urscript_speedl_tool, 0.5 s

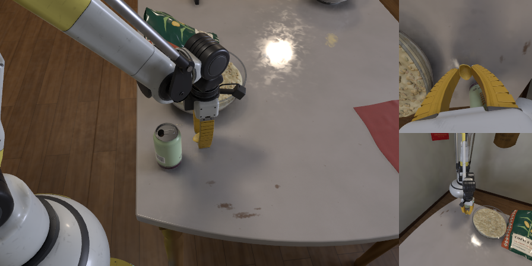R 21 662 522, 0 100 -1, 20 -1 -98, 30. Camera 706, 2 78 63, 100 -2 0

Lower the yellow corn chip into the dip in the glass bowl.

speedl(in_tool([-0.001, 0.001, -0.061, 0.00, 0.00, 0.00]), a=5)
rq_move(193)
